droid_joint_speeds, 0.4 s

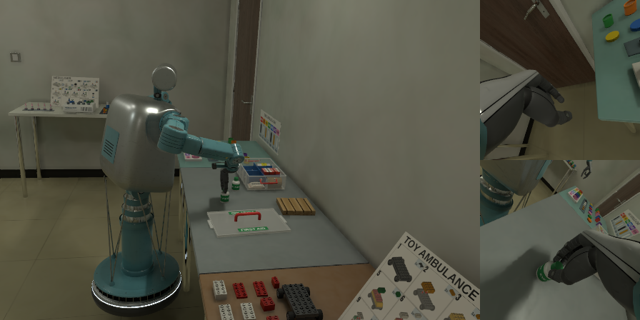R joints 93 126 -98 125 124 -62 -81, 246 -429 844, 1 0 -100, 41 91 0, 17, tips 16 30 125, 21 62 126, 4 63 126. L joints 62 75 -34 61 79 -62 -10, 544 656 892, 1 0 -100, -98 -21 -1, 12, tips 15 -28 124, 15 -66 126, 6 -43 74. Torso joints 200. Base. Camera -659 -1732 1482, 57 76 -30, 81 -58 7

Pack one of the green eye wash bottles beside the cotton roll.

[0.00, 0.00, 0.00, 0.00, 0.00, 0.00, 0.00, 1.00, 0.002, 0.027, -0.012, 0.000, -0.013, -0.007, 0.000, -0.002, -0.004, 0.00, 0.00, 0.00, 0.00, 0.00, 0.00, 0.00, 0.87, 0.000, 0.000, 0.000, 0.000, 0.000, 0.000, 0.000, 0.000, 0.000, 0.000, 0.000, 0.000, 0.000]
